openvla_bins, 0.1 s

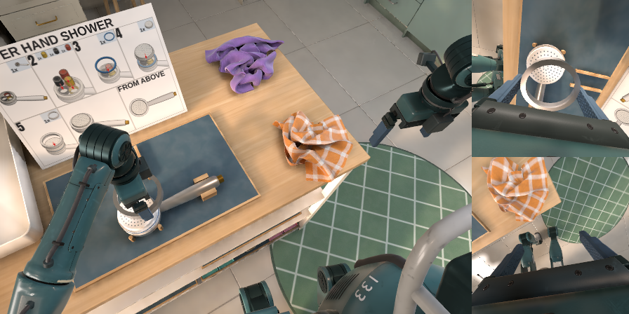R 348 -46 643, -4 47 88, 97 -18 14, 110. L -213 80 666, -4 47 88, -48 -78 39, 103. Base. Camera 751, 4 -47 -88

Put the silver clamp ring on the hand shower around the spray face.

128 128 128 128 128 128 255 126 135 132 129 125 123 225 128 128 128
